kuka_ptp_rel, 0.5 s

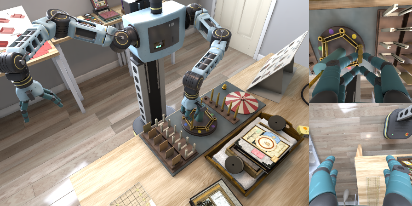R joints 39 129 -52 81 -60 89 53, 215 -671 326, 0 0 -100, 0 100 0, 112, tips 19 -66 131, 19 66 131, -19 66 131, -19 -66 131. L joints 83 -7 -94 64 -95 85 -19, 461 -104 125, 0 0 -100, 0 -100 0, 7, tips 19 11 131, 19 -12 131, -19 -8 131, -19 4 131. Torso joints 682. Base. Camera 932 -556 870, -62 34 -71, 54 84 -7

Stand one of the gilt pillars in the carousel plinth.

L: PTP_REL {A1 -0.73, A2 -0.46, A3 -0.52, A4 -0.82, A5 -0.40, A6 -0.72, A7 -0.25}
L: GRIP(0.0)
